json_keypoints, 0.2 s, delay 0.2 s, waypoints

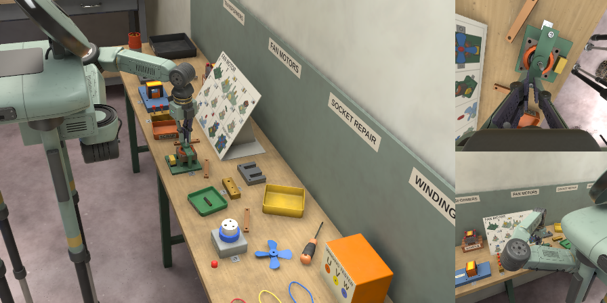R 525 103 91, 0 0 -100, -94 -33 0, 7. Base. Camera 186 -1276 1037, 28 76 -58, 95 -32 3
{"arm": {"points": [525.1, 102.9, 211.1, 537.8, 107.1, 91.1, 512.2, 98.1, 91.1]}, "base": [0.0, 0.0, 0.000]}

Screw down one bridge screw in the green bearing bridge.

{"arm": {"points": [519.8, 104.0, 211.1, 528.6, 98.9, 91.1, 510.5, 108.5, 91.1]}, "base": [0.4, -0.7, 0.000]}
